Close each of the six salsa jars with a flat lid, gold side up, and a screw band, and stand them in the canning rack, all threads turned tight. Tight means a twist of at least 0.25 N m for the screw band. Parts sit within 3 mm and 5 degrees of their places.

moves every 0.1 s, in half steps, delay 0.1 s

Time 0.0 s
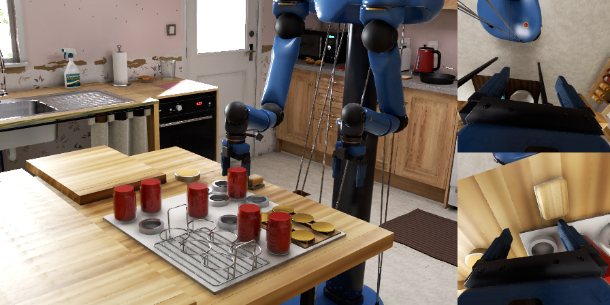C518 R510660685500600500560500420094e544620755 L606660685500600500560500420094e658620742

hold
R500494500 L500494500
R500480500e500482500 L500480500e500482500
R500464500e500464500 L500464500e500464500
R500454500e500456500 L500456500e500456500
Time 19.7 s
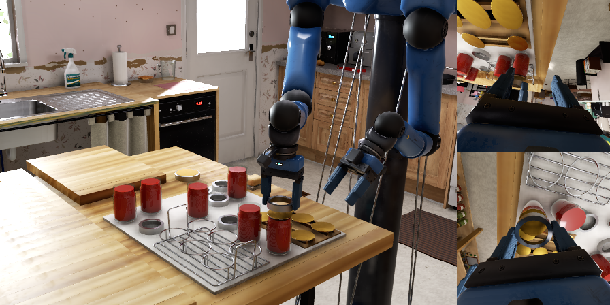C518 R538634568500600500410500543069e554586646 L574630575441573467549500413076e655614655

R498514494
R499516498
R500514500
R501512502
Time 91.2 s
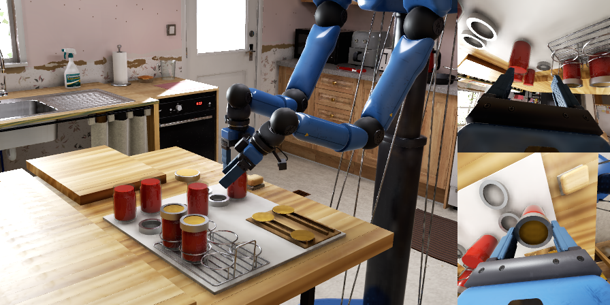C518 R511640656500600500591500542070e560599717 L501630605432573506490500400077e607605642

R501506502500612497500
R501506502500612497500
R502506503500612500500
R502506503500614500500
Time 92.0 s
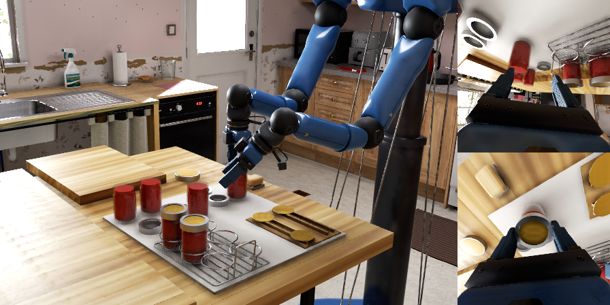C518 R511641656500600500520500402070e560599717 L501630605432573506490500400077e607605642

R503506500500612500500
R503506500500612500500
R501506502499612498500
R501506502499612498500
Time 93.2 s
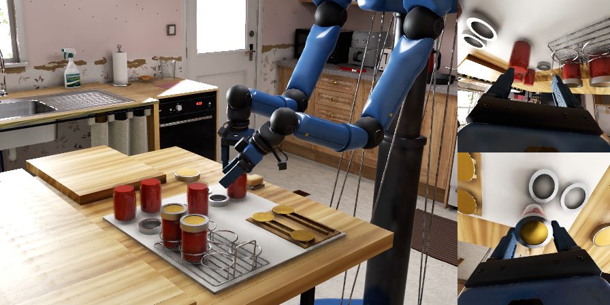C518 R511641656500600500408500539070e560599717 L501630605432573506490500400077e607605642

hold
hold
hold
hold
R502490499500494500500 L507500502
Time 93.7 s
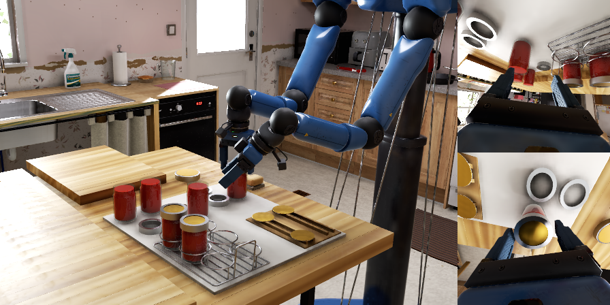C518 R511642656500600500409500542083e561600717 L501630605432573506490500400077e607605642

R500480500500484500500 L513502508
R500476500500462500500 L530506518500504500500
R500478500500440500500 L548510529500510503500
R503484500500418500500 L563516543501516504500
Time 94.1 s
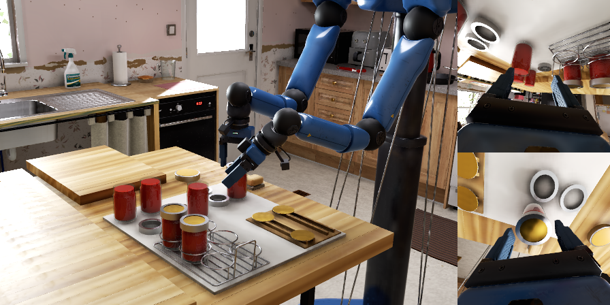C518 R511638656500600500404500528083e560599717 L504631607432573507489500401077e610607643

R503492500500402500500 L571520557502522503500
R501496502500394500500 L568520569501524504500
R500498500500392500500 L559520578501524504500
R500500500500392500500 L548520586502524503500
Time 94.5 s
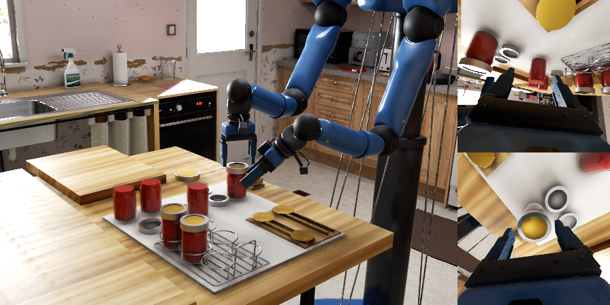C518 R512636656500600500409500459083e560599716 L519635619432571517475500403077e624614651

R500500500500390500500 L536520590502522503500
R498500501500392500500 L522518585502520503500
R500500500500392500500 L514516574502516503500
R500500500500392500500 L507512557
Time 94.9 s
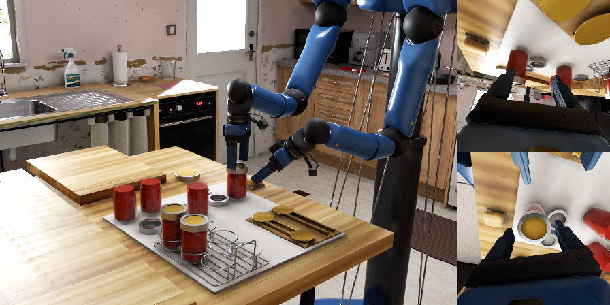C518 R512636656500600500469500405083e560599716 L527639638434569529459500409077e634617659

R500500500500392500500 L504508539
R500500500500392500500 L502502523500502500500
R500500500500392500500 L501502512
R500498500500392500500
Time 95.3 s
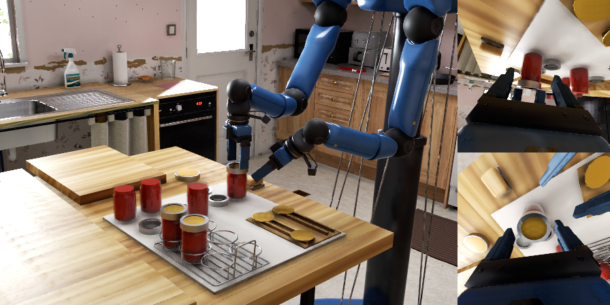C518 R512636656500600500549500413083e560599716 L528641647435568532456500410077e638618662

R500498500500392500500
R500500500500392500500
R500500500500392500500
R501500502500392500500
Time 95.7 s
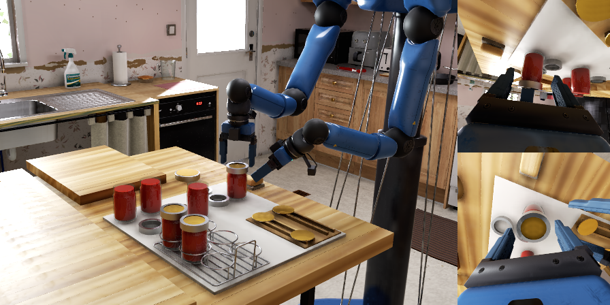C518 R511636656500600500597500477083e560599716 L528641648435568532455500410077e638618662

R501498502500392500500
R500500500500390500500
R500500500500392500500
R500500500500398500500
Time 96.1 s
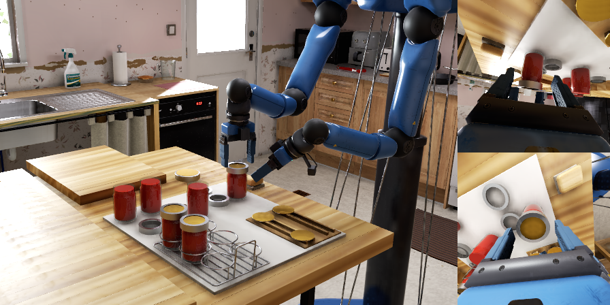C518 R511636656500600500582500557083e560599716 L528641648435568532455500410077e638618662

R500498500500406500500
R500498500500432500500
R500500500500464500500
R501500502500484500500
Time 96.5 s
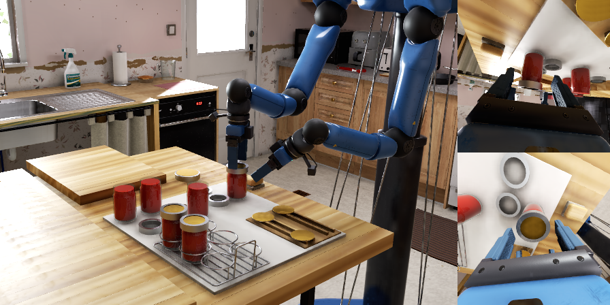C518 R511636656500600500526500597083e560598716 L528641648435568532455500410077e638618662

hold
hold
hold
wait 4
R500506500
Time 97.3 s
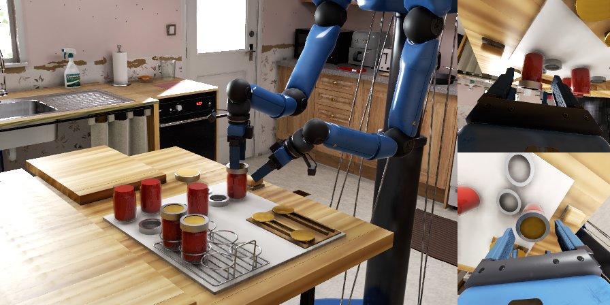C518 R511636656500600500522500598083e560599716 L528641648435568532455500410077e638618662

R499512498
R499512498
R500508500500500500478
R500504500
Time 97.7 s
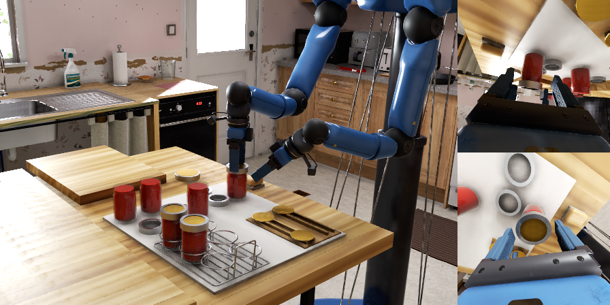C518 R511638656500600500522500598083e560599716 L528641648435568532455500410077e638618662

R500502500
hold
hold
hold
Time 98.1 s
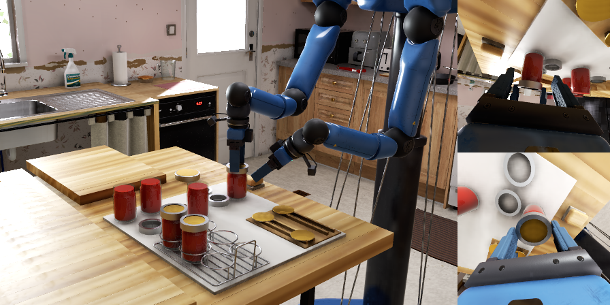C518 R511639656500600500522500598070e560599716 L528641648435568532455500410077e638618662

R501500502500502500500
R501502502500518500500
R500504500500540500500
R500504500500570500500
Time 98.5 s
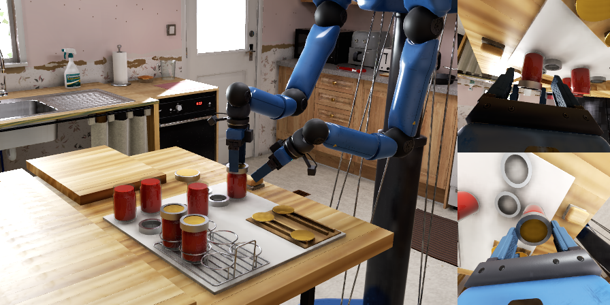C518 R511639656500600500532499595069e560599716 L528641648435568532455500410077e638618662

R500506500500596500500
R500506500500606500500
R500506500500610500500
R500506500500610500500
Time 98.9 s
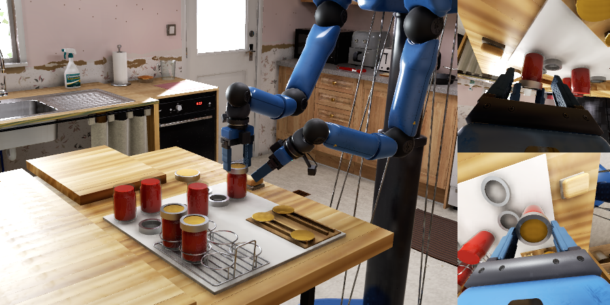C518 R511639656500600500586500551069e560599716 L528641648435568532455500410077e638618662

R500506500500612500500 L498502501
R500506500500612500500 L492508503
R500506500500610500500 L483518507
R500504500500610500500 L465532516
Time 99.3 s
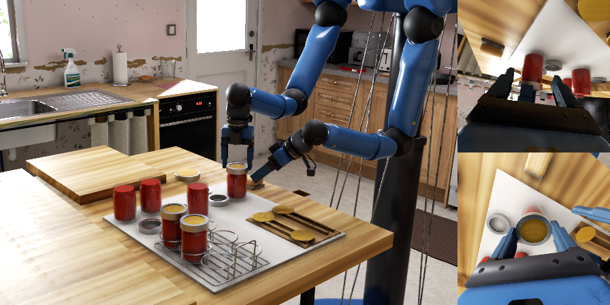C518 R511639656500600500595499470069e560599717 L527643648435568532456500410077e637618662

R500504500500610500500 L448544523
R500504500500612500500 L443538524
R500504500502610499500 L448526523
R500504500502608499500 L456516522
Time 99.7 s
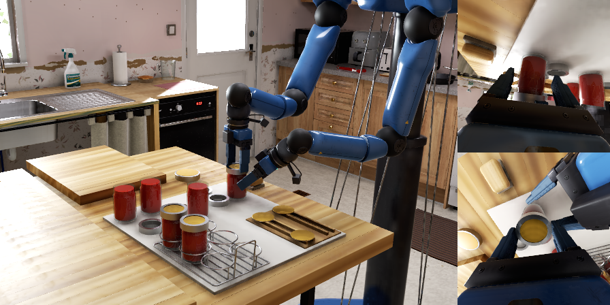C518 R511640656500600499541499409069e560599717 L516651653435569533455500411077e631617660

R500504500500602500500 L467508516
R500504500500576500500 L481502509
R500504500500546500500 L491498504500500500474
R501504502500522500500
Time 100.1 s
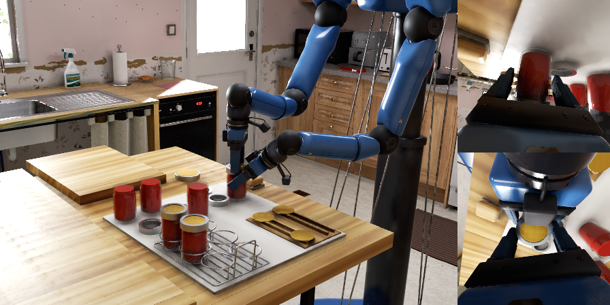C518 R511640656500600499478499402069e560599717 L510653656435568532455500410077e625616660

hold
L500500500
hold
hold
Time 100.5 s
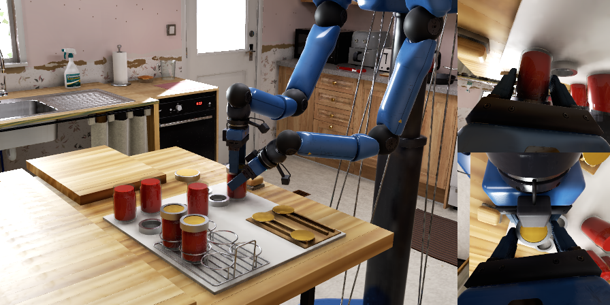C518 R511640656500600499472499404069e560599717 L510652657435568533455500411068e625616660

R501504502502502499500
R501502502502516499500
R501502502500532500500
R501500502500540500500
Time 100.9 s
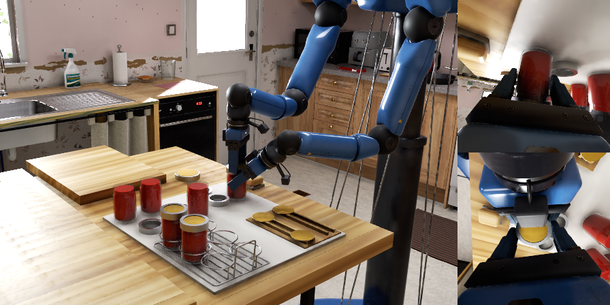C518 R511640656500600499465499406069e560599717 L510652657435568533455500411067e625616660

R501500502502542499500
R500498500502536499500
R500498500500528500500
R498498501500518500500
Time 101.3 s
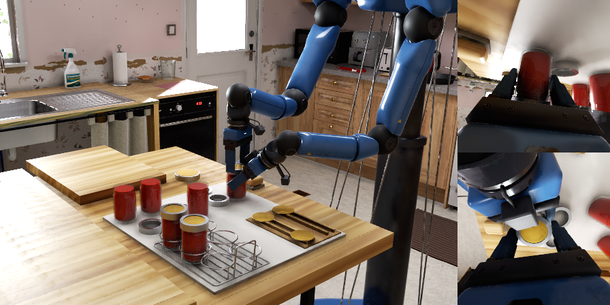C518 R511640656500600500442500418070e560599717 L510652657436568534453500412066e625615660

hold
hold
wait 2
R501498502500506500510
R501498502500506500508
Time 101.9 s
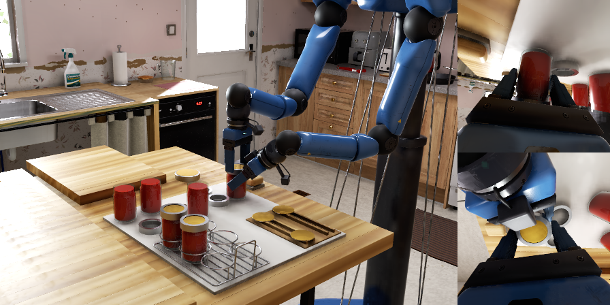C518 R511640656500600500441500420069e560599717 L510652657436568534454500411066e625615660

hold
hold
hold
R500494500
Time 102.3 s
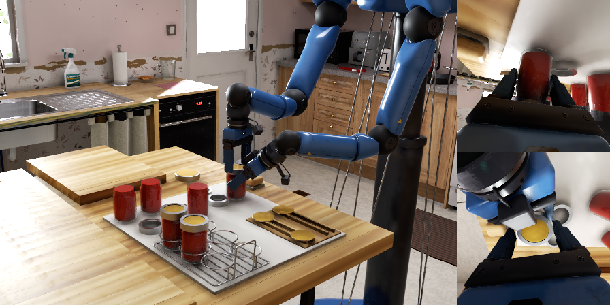C518 R511640656500600500439500421077e560599717 L510652656435568533455500410066e625616660

R500486500
R493474508496500505500
R485468521491504509500
R469474552489512508500 L501494502500500500500
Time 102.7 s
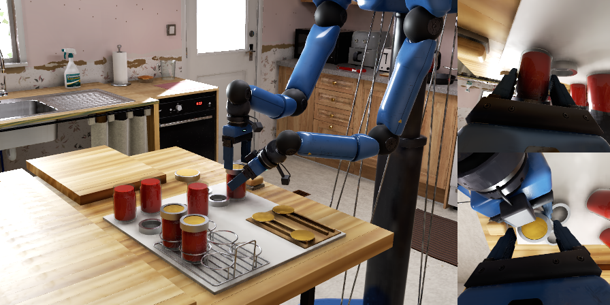C518 R510636657499600498439498421077e560599717 L510652656435568533456500410066e625616660

R452482580490522507500 L502484499
R445490597495528506500 L501458494500498500500
R443494601496530505500 L504438485501492502500
R444498600497530502500 L512430459501478502500
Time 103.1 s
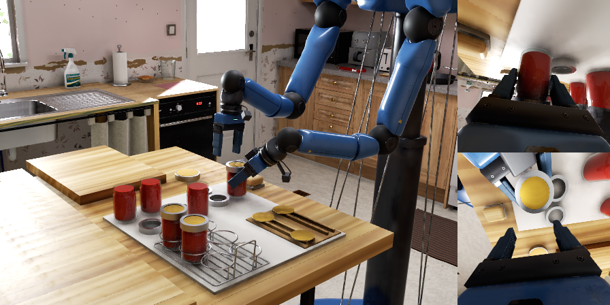C518 R501632672492599492428489432077e560605727 L510649656435569532456500410066e625616660

R446500599498530501500 L519436431500466500500
R453500589501526502500 L523454416498460501500
R459500577503520500500 L525472408500456503500
R468500558 L528486403501454502500
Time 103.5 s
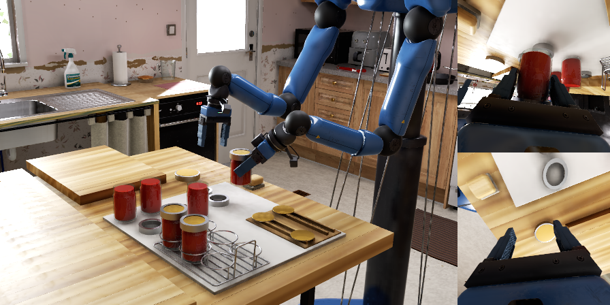C518 R489632694489599493415487449077e557607737 L514636643429569516478500403066e628616659

R476500542500504500500 L528494403500454500500
R488500524 L524496401500454500500
R495500511 L521496400498454501500
R498500504503500500500 L519498400498456501500
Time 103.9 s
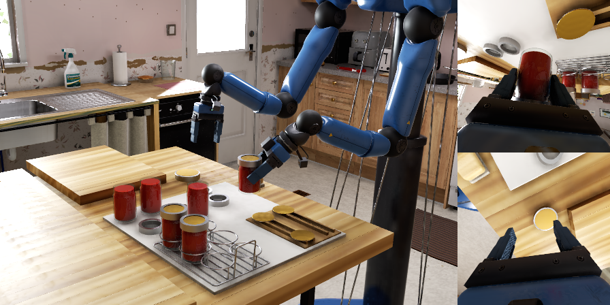C518 R484632704489599493412487454077e555607740 L520635621428569491512501401066e632617659

L513498399500456500500
L507498398500454500500
L503498399498454501500
L497496401498454501500
